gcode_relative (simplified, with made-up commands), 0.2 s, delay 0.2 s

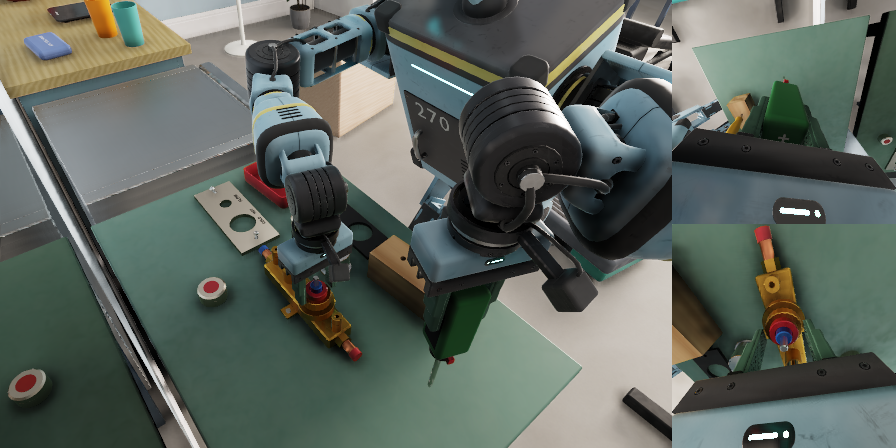R 501 77 922, 0 -1 -100, 100 0 0, 53. L 499 327 1138, -1 0 -100, 93 -37 -1, 42. Base. Camera 767 456 1517, -45 -56 -69, -79 61 2

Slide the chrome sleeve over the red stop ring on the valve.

T1 G91 G1 X-0.8 Y-0.1 Z23.8
T2 G91 G1 X0.0 Y0.0 Z0.0 A0.0 B0.0 C0.0 S29.8
